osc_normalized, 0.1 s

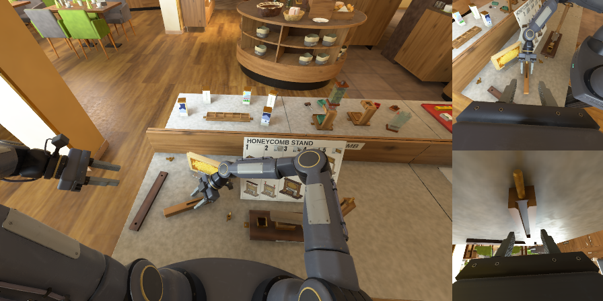R 424 166 820, -28 65 -71, -92 -40 0, 54. L 347 365 1114, 28 -71 -64, -93 -37 0, 46. Base. Camera 52 7 1584, 66 4 -75, 6 -100 0

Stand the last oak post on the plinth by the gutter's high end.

[0.004, 0.000, -0.027, 0.000, 0.000, 0.000, 0.74, 0.000, 0.000, 0.000, 0.000, 0.000, 0.000, 0.17, 0.000, 0.000, 0.000]
